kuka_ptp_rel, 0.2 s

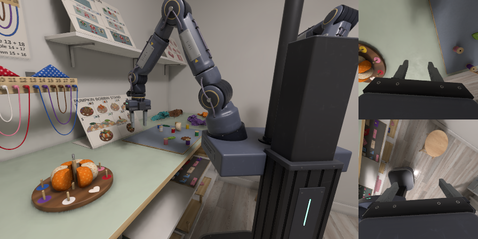R joints 9 7 -2 88 -20 82 -8, 408 -367 372, 0 0 -100, 0 -100 0, 110. L joints 49 11 -12 111 -12 41 -21, 223 526 164, 0 1 -100, 54 -84 -1, 52. Torso joints 576. Base. Camera -573 421 378, 97 -12 -23, -11 -99 3

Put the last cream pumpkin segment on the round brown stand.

L: PTP_REL {A1 -6.75, A2 2.29, A3 1.05, A4 0.12, A5 -3.45, A6 -0.45, A7 11.35}
